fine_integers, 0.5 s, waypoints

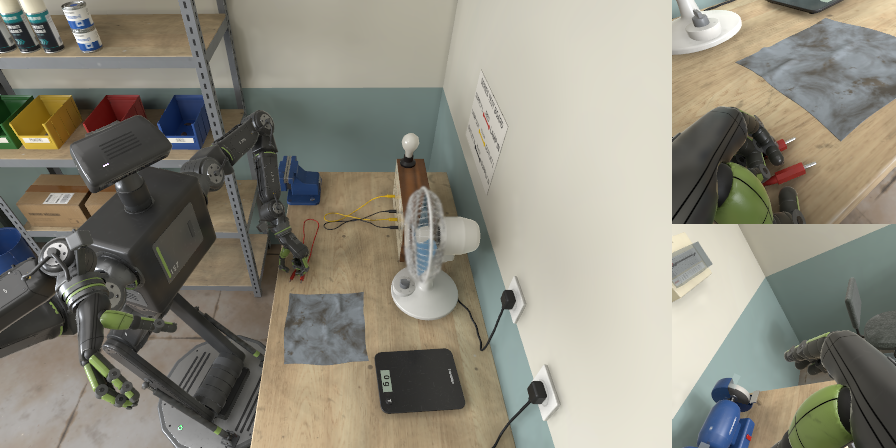R 343 -358 1375, 89 10 -45, 13 -99 5, 96, tips 15 -12 123, 21 106 124, 4 106 125, -13 107 122, -28 104 102. L 281 222 855, -1 -49 -87, -100 4 -1, 11, tips 17 -28 106, 17 -66 108, 6 -43 74, -10 -40 66, -22 -39 60. Base. Camera 720 -561 1977, -24 66 -71, 95 32 -2
34319,-35796,137517,-26435,-2174,-16260,9600,1494,-1206,12305,2112,10565,12424,394,10633,12532,-1255,10669,12162,-2816,10436,10223,28079,22210,85533,18883,-19816,5054,1137,1731,-2821,10622,1736,-6569,10796,610,-4346,7393,-985,-4032,6599,-2153,-3874,5969,0,0,0

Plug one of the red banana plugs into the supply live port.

34227,-35835,137527,-26447,-2175,-16241,9600,1492,-1200,12307,2112,10562,12425,393,10631,12533,-1256,10666,12164,-2816,10434,10224,27343,22280,84383,18899,-19827,4953,690,1731,-3321,10622,1770,-6036,10733,656,-4368,7416,-992,-4002,6547,-2132,-3870,5970,18,1,-2
